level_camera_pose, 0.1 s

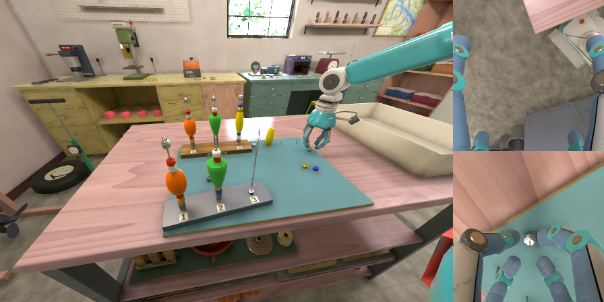R 319 294 478, 0 100 -1, -93 0 -36, 27, tips 0 -20 123, 20 0 123, 0 21 123, -20 0 123. L -429 -62 117, 0 100 0, 85 0 53, 126, tips 0 73 123, 73 0 123, 0 -73 123, -73 0 123. Base. Head -32 34. Camera 341, 0 57 82, 100 0 0
R580573369500600499407500464027t500500500i500500500m500500500r500500500 L393485279500600500585500553126t500500500i500500500m500500500r500500500 B500500500 E500500

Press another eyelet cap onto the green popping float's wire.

R580573369500600500407500464027i501500500r501500500
